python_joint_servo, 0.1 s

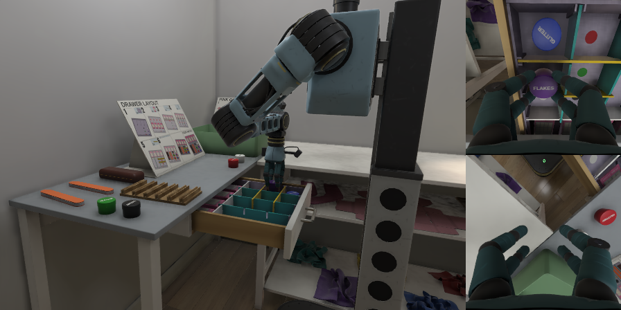R joints 61 87 -70 133 83 -84 -3, 342 -314 219, 0 0 -100, 66 75 0, 46, tips 19 -31 131, 19 32 131, -19 31 131, -19 -31 131. L joints 48 -1 -94 96 48 -91 12, 253 -101 67, 0 0 -100, -8 100 0, 23, tips 19 20 130, 19 -19 130, -19 -19 131, -19 20 131. Torso joints 699. Base. Camera -50 875 384, 42 -88 -21, -90 -44 2
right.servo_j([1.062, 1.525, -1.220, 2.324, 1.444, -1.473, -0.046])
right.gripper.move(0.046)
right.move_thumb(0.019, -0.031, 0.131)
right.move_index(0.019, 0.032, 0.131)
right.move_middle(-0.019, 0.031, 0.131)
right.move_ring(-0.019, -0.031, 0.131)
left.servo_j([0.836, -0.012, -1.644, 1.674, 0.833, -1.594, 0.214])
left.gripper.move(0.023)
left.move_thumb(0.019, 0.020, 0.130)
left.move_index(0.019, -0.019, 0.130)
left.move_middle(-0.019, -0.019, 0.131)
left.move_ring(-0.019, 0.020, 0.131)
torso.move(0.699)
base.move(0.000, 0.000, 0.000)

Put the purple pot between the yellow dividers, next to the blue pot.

right.move_middle(-0.019, 0.032, 0.131)
right.move_ring(-0.019, -0.032, 0.131)
left.servo_j([0.807, -0.014, -1.676, 1.611, 0.800, -1.532, 0.192])
left.gripper.move(0.008)
left.move_thumb(0.019, 0.014, 0.129)
left.move_index(0.019, -0.009, 0.127)
left.move_middle(-0.019, -0.009, 0.127)
left.move_ring(-0.019, 0.009, 0.127)
